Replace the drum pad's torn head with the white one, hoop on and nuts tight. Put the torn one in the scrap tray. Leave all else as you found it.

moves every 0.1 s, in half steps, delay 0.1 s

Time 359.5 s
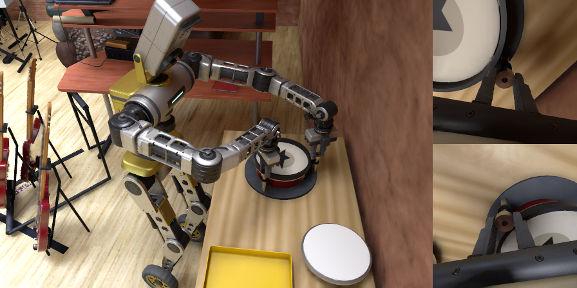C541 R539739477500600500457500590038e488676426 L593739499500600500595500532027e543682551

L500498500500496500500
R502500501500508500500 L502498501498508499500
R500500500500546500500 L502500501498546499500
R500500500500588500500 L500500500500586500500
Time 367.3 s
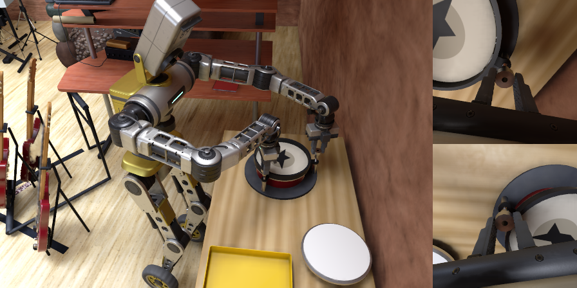C541 R538733477500600500487500599027e488673425 L593733500500600500599500513028e544680553

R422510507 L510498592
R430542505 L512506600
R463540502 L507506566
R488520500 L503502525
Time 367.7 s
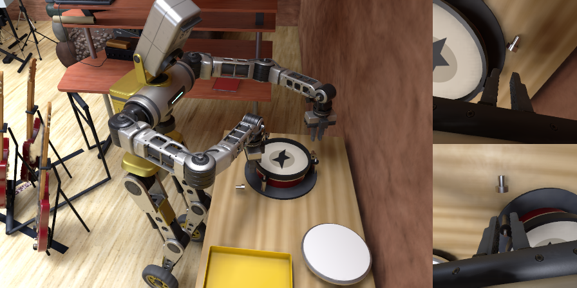C541 R524736478500600500487500599018e483674419 L595732519500600499599500514018e544680570

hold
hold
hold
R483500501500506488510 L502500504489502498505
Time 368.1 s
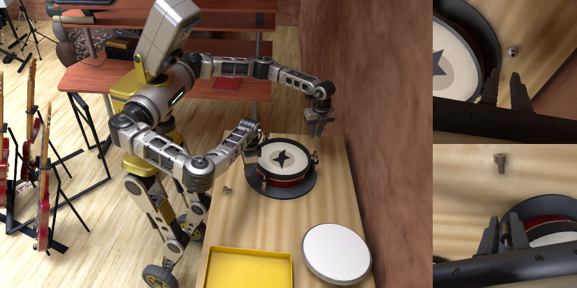C541 R523738478500600500487500599018e483676418 L595732522500600499599500513018e544681572

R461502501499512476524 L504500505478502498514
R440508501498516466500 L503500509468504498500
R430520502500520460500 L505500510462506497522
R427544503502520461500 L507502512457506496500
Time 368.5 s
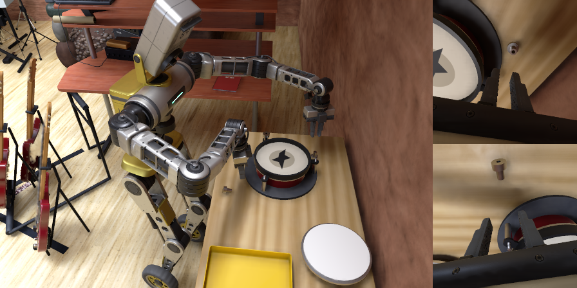C541 R514739478519598498496502600042e477677411 L596732523501598482599501511018e541684583

R430564505502516468500 L507510512456506498520
R443570504502512475500 L509530513454506497500
R460566500500510481503 L509550515454506497500
R484554499500506488500 L510570518457504496500
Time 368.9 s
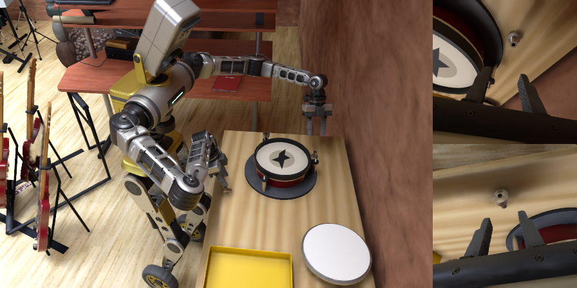C541 R501751478539592497507501600042e473686410 L598735525502589455600501507043e537688591

R504540500 L510580518462504497500
R516532498 L508576510471504498500
R514526500 L506564499478502498500
R508518498 L501546487489502498500
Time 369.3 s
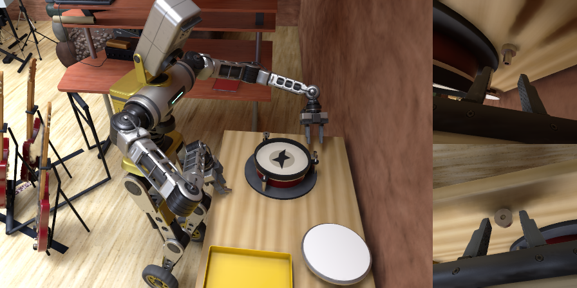C541 R501761478543590496510500600045e472694411 L600752529502572430600501503043e532701591

L500532478
L501522477
L500518481500500500500
L500512488
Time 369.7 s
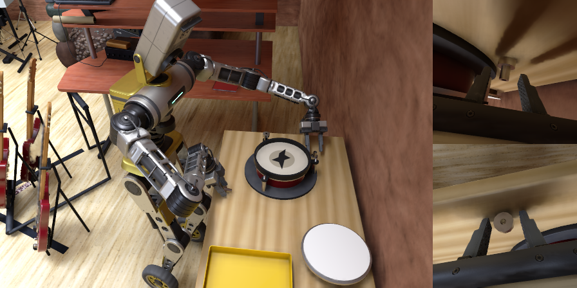C541 R501763478543590496509500600045e471694411 L600758525501570428600500502043e533703588

R500500500500500500473 L499504494500500500464
hold
hold
hold
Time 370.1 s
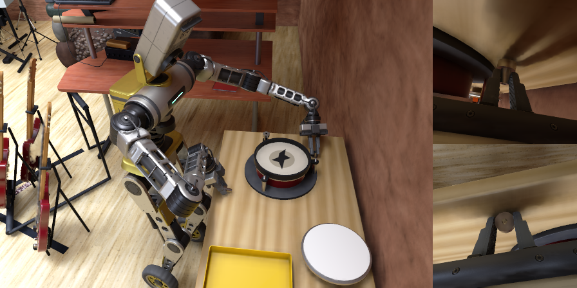C541 R501763478543590496509500600027e471694411 L600760523502570428600500502015e533704586

R503476499503504502500 L501476503500504496500
R504452500508510505500 L500454507501512487500
R510454499521524516500 L496454517506534466500
R517470499530538527500 L494472525509554446500
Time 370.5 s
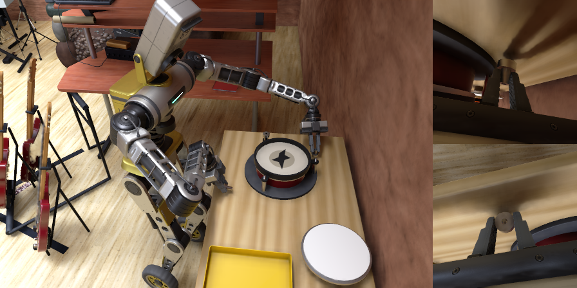C541 R502758478541591497513497599027e471692410 L600755524502570429600496498015e533702589

R522476500537546531500 L493482529510564437500
R521476501539548532500 L492484531509566434500
R521476501540548533500 L494482532509566434500
R523478501540548533500 L495482530509566434500
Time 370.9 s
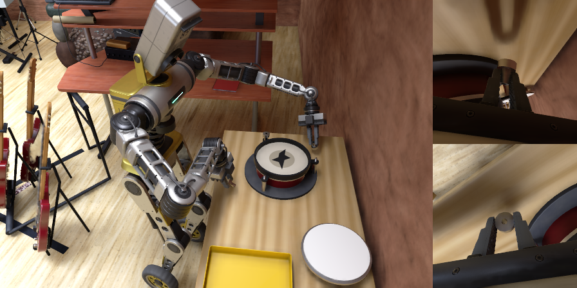C541 R506752478522597511545480587027e467689405 L598750530503574433579457456015e531699595

R523486501539548532500 L495486530512566434500
R522494502539548532500 L495492530510568433500
R524502504540548530500 L494500532509568434500
R527508503540548530500 L495508530509566434500
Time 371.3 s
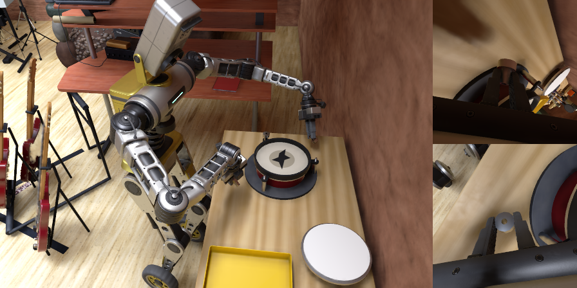C541 R511748479507594534578474557027e462692403 L597747537508577436521436426015e528697602

R527514503539548532500 L495516530510566433500
R528514501539548532500 L495522530510568433500
R528514501537546531500 L495524530510568433500
R526516500535544530500 L494524527510566433500
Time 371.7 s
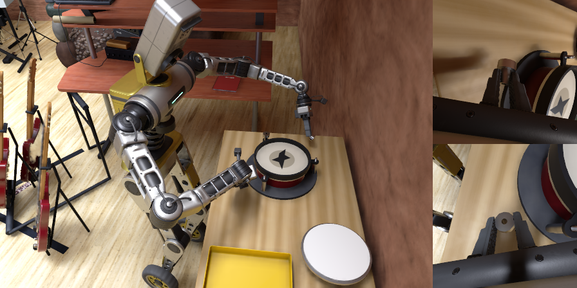C541 R516751479502581559597484519027e458699403 L596750543514576436454448428015e523698608

R521522501526534522500 L496522528511564435500
R514526500517522514500 L495522526510560440500
R507526500508510505500 L494526520506546454500
R502524501 L496530514503532469500
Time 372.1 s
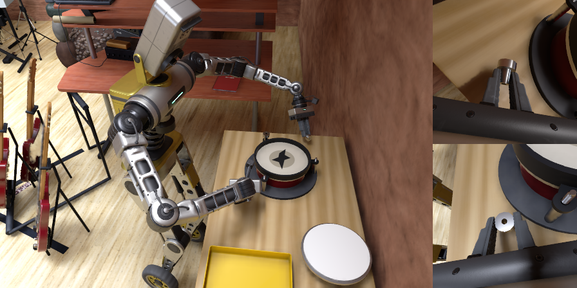C541 R521755479506568573600500492027e455705405 L595755549519573434410486458015e519700611

R499514502500500500500 L498530506503516485500
R498506499 L500524500
L500514500
R500502500500500500517 L500506500501500498529
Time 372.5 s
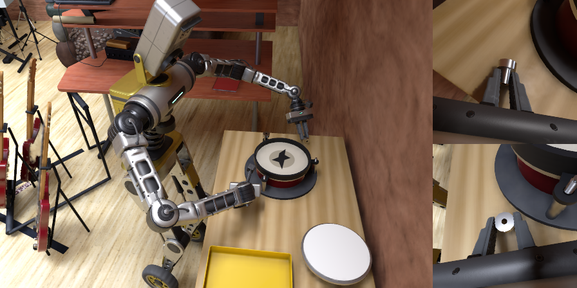C541 R521758479507567574600500490027e454707406 L594761551519572433404500472015e518703610

hold
R500500500
L500500500500502500500
hold
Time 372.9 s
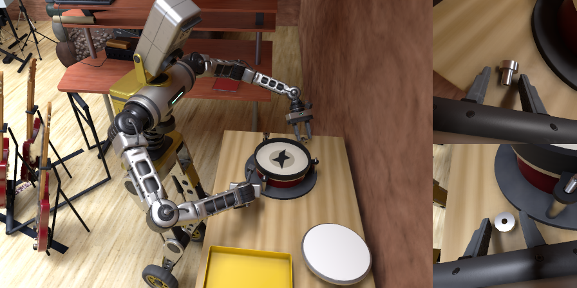C541 R521759479507567574599500490044e454707406 L594762551520572433404500472044e518703610

hold
hold
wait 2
R500474500e504482491 L498480506503500502500
R500448500498500499500 L496464509508500503500
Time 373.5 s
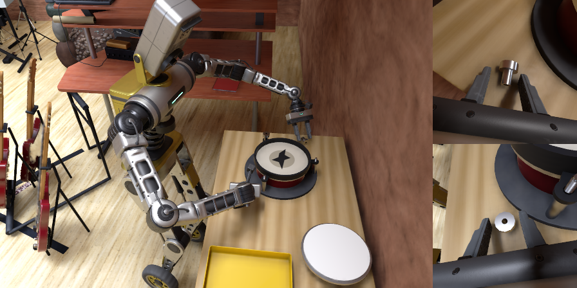C541 R521758479507567574600501490044e454707406 L594762551519572433404500473044e518703610

R500440500485502493500 L498470503520500506500
R502452501473502487500 L499488490534500510500
R504468500461502482500 L504494483542500513500
R504482498456502479500 L502496482543500511500
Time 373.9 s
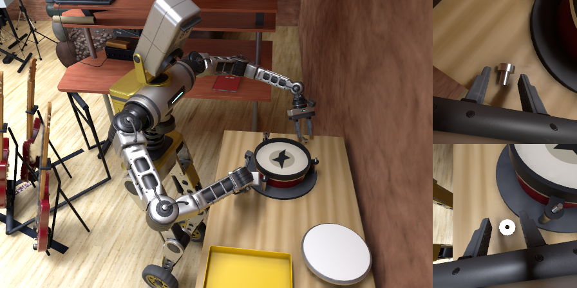C541 R521747479513576564599492490044e456699402 L594756550515584447404500473044e521698611

R504486498455500478500 L501494484543500511500
R506486499456502476500 L503494485545500512500
R507486500457502475500 L504496486543500514500
R508486503460500470500 L502498489542500513500
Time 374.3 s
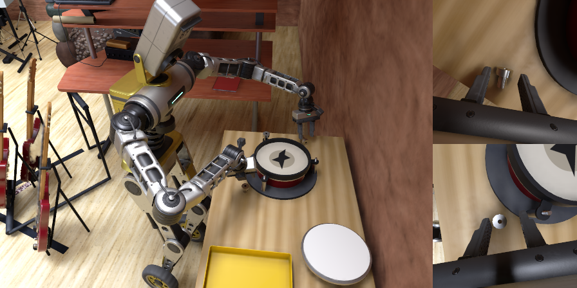C541 R522744479528589536596472494044e461691402 L595755547507597477404500473044e529696601

R508486510473498461500 L501500491543500511500
R510488518487494454500 L500502493543500511500
R509492523498490451500 L502502494542500513500
R509492527504488453497 L500502496542500513500
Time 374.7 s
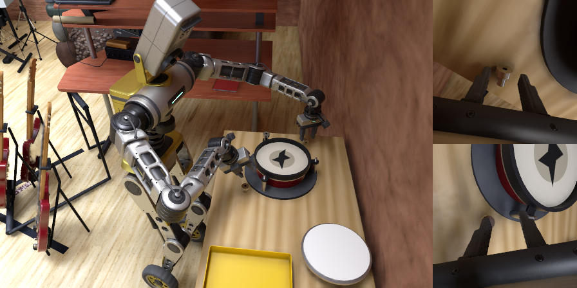C541 R524741482556579523581441504044e463693404 L595755545497599512404500472044e539694581

R508490529507488452500 L500500496540500512500
R505490529505490451491 L500500496537500509500
R504490531504496450500 L502500497529500507500
R505490532504502450487 L502500497520502506500
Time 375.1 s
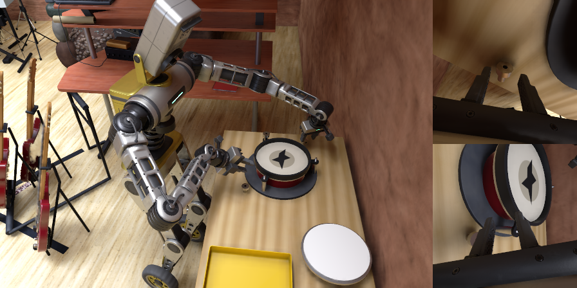C541 R525739488576558531559420506032e457701404 L595755544490593535404500472044e541693567

R504488534502508449500e471574538 L500500500512502503500
R503490535501512451494 L500498500504500500500
R499498538499518454500
R496510540498524458500
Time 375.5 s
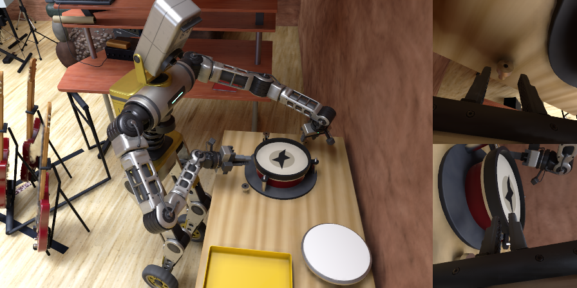C541 R526738495593527525528404502013e451717412 L595755544488590542404500473044e542692558

R492524538498528463500
R494536532498528470500 L500502500
R500542519499522480500
R506538506499514487500
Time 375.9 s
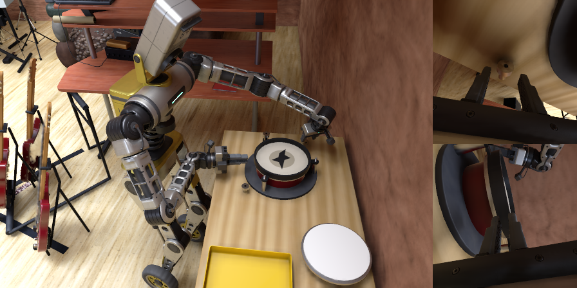C541 R525744503600504506504400500013e446732430 L595755544488590542404500473044e542692558

R507524500
hold
R501500498500500500500
hold
L500502500
L497518508
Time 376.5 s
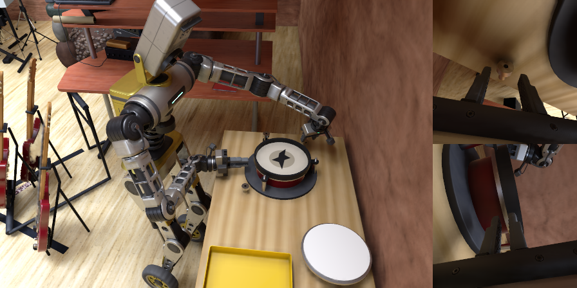C541 R526748503600500502500400500013e446735435 L595755544488590542404500473044e542692558

L495534516
L494536517
L496528514
L497516508
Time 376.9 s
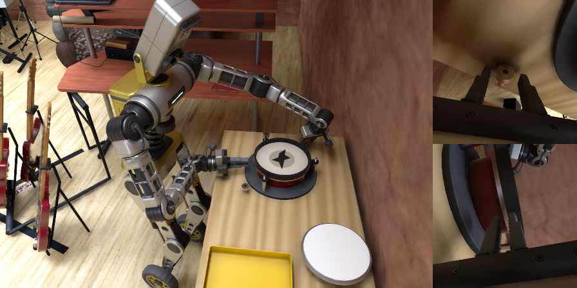C541 R526748503600500502500400500013e446735435 L594761547488590542404500473044e541694560

L500508504500500500474
hold
L500500500499502502500
hold
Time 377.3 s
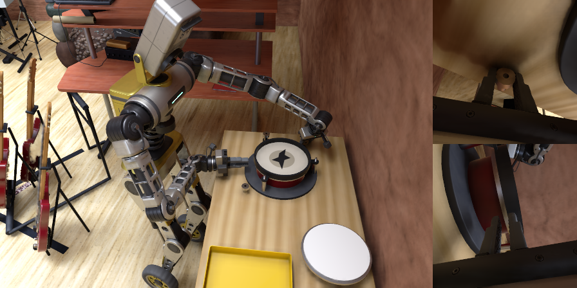C541 R526748503600500502500400500013e446735435 L594763548488590542404500473027e541695560

hold
hold
hold
L499476497497500498500
L499456497492500497500
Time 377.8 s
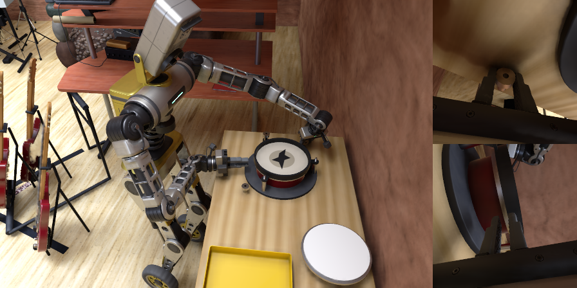C541 R526748503600500502500400500013e446735435 L594761547488590541404500474027e541695562

L502458494480500494500
L503472488465500492500
L503480485457500489500
L503482485457500489500
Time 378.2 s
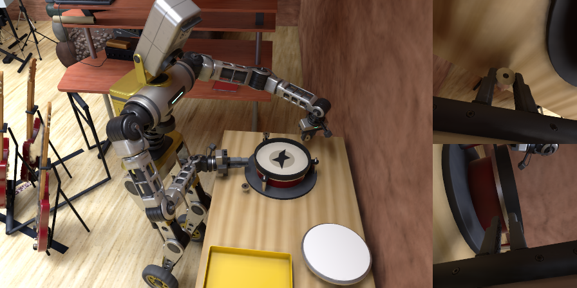C541 R526748503600500502500400500013e446735435 L595755546493597524403500474027e541693573

L503482485457498489500
L504480483455498488500
L505480484455500488500
L504482483455500488500
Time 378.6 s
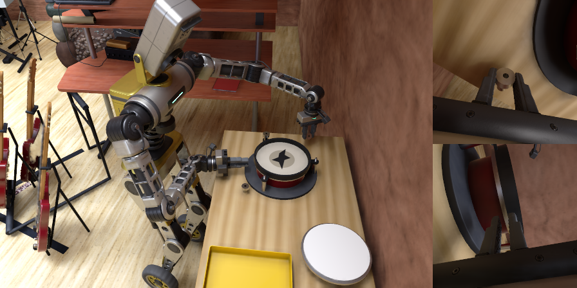C541 R526748503600500502500400500013e446735435 L595751542502600492404500473027e537693588

L503488485455500488500
L503494485455500488500
L503500485457500489500
L503506485457500489500
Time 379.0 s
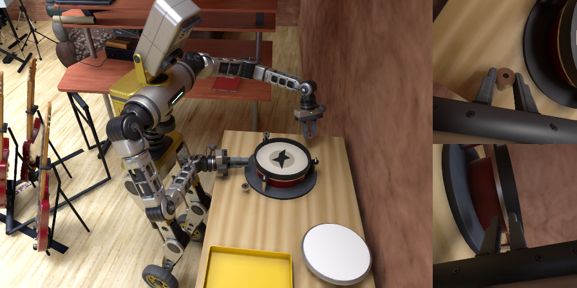C541 R526748503600500502500400500013e446735435 L596749539512590457404500473027e529696601

L504512486455500488500
L504514486455500488500
L503512488457500486500
L501512487457500486500
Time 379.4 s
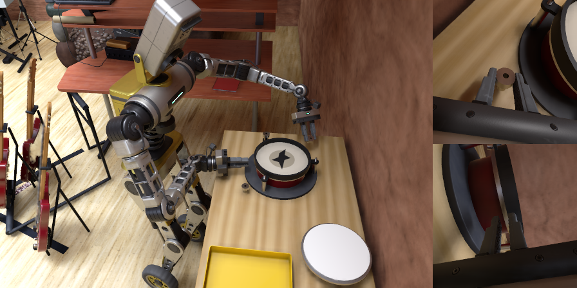C541 R526748503600500502500400500013e446735435 L597751536518573434404500474027e524700605

L502512489458500487500
L501512491462500489500
L502518494472500492500
L500526496482500495500
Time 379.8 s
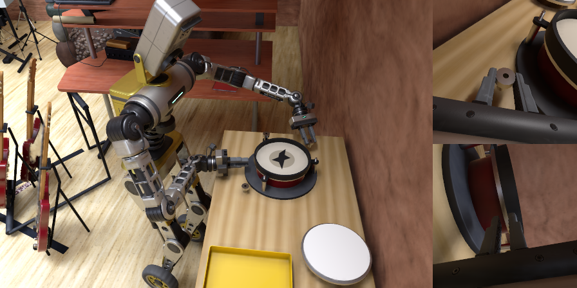C541 R526748503600500502500400500013e446735435 L597753534524548416404500473027e518709604

L499526497
L498522499
L500512500
L500506500500500500517
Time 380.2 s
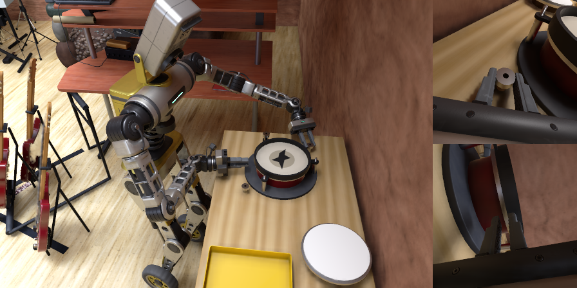C541 R526748503600500502500400500013e446735435 L597758534524543413404500473027e517714601

hold
hold
L500500500501500498500
hold
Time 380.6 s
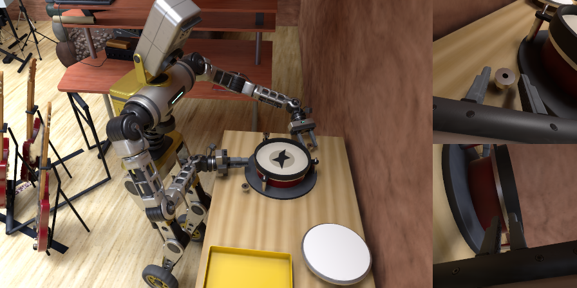C541 R526748503600500502500400500013e446735435 L597759534524543413404500473044e517715600

hold
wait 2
L500474500
L500448500502502501500
L499434502511504502500e507464530
